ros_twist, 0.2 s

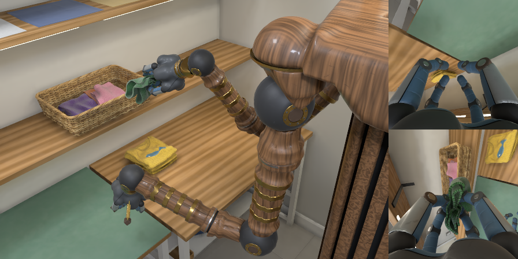R 694 115 608, 88 1 -47, -34 70 -62, 12, tips 0 -15 178, 18 2 178, 0 17 177, -11 -7 175. L 637 320 208, 52 -24 -82, 6 97 -24, 37, tips 0 29 179, 28 0 179, 0 -28 179, -29 0 179. Base. Camera -277 872 1196, 59 -59 -55, -72 -70 -3

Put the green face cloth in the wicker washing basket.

right_twist: {linear: {x: 0.004, y: 0.008, z: -0.003}, angular: {x: 0.00, y: 0.00, z: 0.00}}
right_gripper: {position: 0.000}
right_thumb: {thumb_x: 0.000, thumb_y: 0.000, thumb_z: 0.000}
right_index: {index_x: 0.000, index_y: 0.000, index_z: 0.000}
right_middle: {middle_x: 0.000, middle_y: 0.000, middle_z: 0.000}
right_ring: {ring_x: 0.000, ring_y: 0.000, ring_z: 0.000}
left_twist: {linear: {x: 0.003, y: 0.004, z: -0.003}, angular: {x: 0.00, y: 0.00, z: 0.00}}
left_gripper: {position: 0.037}
left_thumb: {thumb_x: 0.000, thumb_y: 0.000, thumb_z: 0.000}
left_index: {index_x: 0.000, index_y: 0.000, index_z: 0.000}
left_middle: {middle_x: 0.000, middle_y: 0.000, middle_z: 0.000}
left_ring: {ring_x: 0.000, ring_y: 0.000, ring_z: 0.000}
cmd_vel: {linear: {x: 0.204, y: 0.138}, angular: {z: 0.01}}
